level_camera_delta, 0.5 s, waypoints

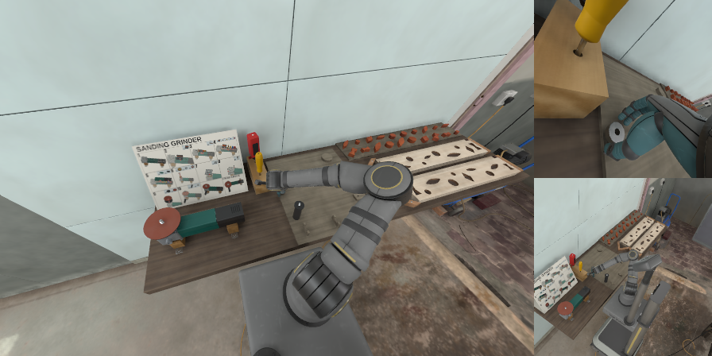R 68 648 482, 0 100 0, 47 0 88, 43, tips 13 12 105, 18 67 106, 3 67 105. Base. Camera 675, 0 76 65, 100 0 0

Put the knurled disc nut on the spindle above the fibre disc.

R500505500500500500492t500505500i500495500m500495500 B500500500
